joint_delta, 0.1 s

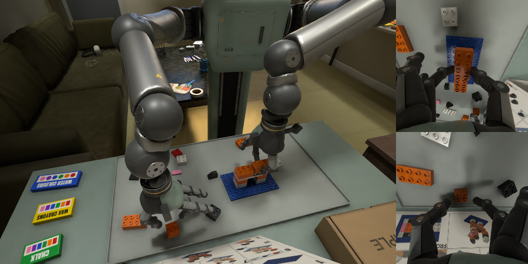R joints 102 21 -122 50 -75 29 12, 685 -270 64, -1 5 -100, -31 95 5, 43, tips 0 -31 145, 23 102 129, 0 29 147, -23 103 129. L joints 110 5 -114 83 -70 25 1, 542 -8 89, -5 -1 -100, 98 21 -5, 25, tips 0 23 144, 23 -77 145, 0 -19 146, -23 -78 145. Torso joints 629. Base. Camera 936 -195 560, -76 1 -65, 4 100 -3

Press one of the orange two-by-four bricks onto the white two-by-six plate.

R500500500500500500500499t500499500i500500500m500500500r500500500 L500497500499499499502485t500473488i500500500m500538479r500500500 B500500500
